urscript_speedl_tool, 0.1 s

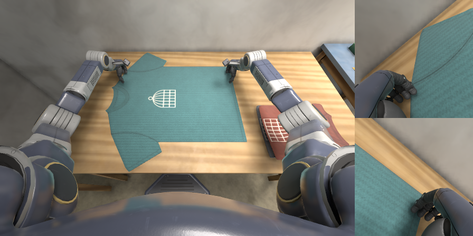R 302 605 598, 0 100 0, 0 0 100, 63, tips 15 8 124, 21 86 126, 4 86 125, -12 86 122, -28 88 109. L -312 605 598, 0 100 0, 0 0 -100, 63, tips 15 -8 125, 21 -86 126, 4 -86 125, -12 -86 122, -28 -88 109. Base. Head 0 62. Camera 1434, 0 88 47, 100 0 0

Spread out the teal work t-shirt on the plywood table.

speedl(in_tool([-0.001, 0.002, 0.014, 0.00, 0.00, 0.00]), a=5) # right
rq_move(88) # right
set_thumb([0.000, 0.000, 0.000]) # right
set_index([0.000, 0.000, 0.000]) # right
set_middle([0.000, 0.000, 0.000]) # right
set_ring([0.000, 0.000, 0.000]) # right
set_little([0.000, 0.000, 0.000]) # right
speedl(in_tool([-0.001, -0.001, 0.014, 0.00, 0.00, 0.00]), a=5) # left
rq_move(88) # left
set_thumb([0.000, 0.000, 0.000]) # left
set_index([0.000, 0.000, 0.000]) # left
set_middle([0.000, 0.000, 0.000]) # left
set_ring([0.000, 0.000, 0.000]) # left
set_little([0.000, 0.000, 0.000]) # left
set_base([0.000, 0.000, 0.00])
set_head([0.00, 0.00])
